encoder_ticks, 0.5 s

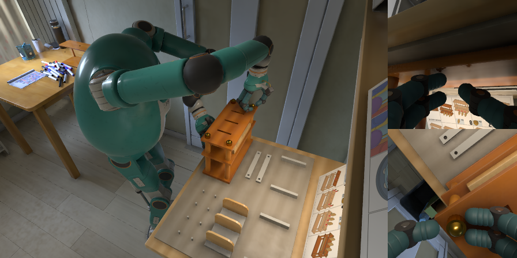R joints 113 51 -94 91 -68 78 29, 484 -105 186, 1 1 -100, -86 -51 -1, 24, tips 0 -21 129, 12 20 130, -12 19 130. L joints 74 20 -84 115 -164 62 160, 360 -184 43, 47 -64 -61, 80 60 0, 12, tips 0 15 145, 12 -15 146, -12 -14 147. Torso joints 483. Base. Camera 323 -867 753, -6 75 -66, 100 4 -5
3337,2625,974,3083,1272,2941,2376,24,0,-21,129,12,20,130,-12,19,130,2894,2281,1091,3352,184,2754,3869,12,0,15,145,12,-15,146,-12,-14,147,483,0,0,2048

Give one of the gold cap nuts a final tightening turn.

3340,2623,975,3085,1272,2942,2375,8,0,-13,129,12,12,130,-12,15,131,2892,2278,1088,3348,183,2752,3869,17,0,15,145,12,-23,149,-12,-14,147,482,0,0,2048
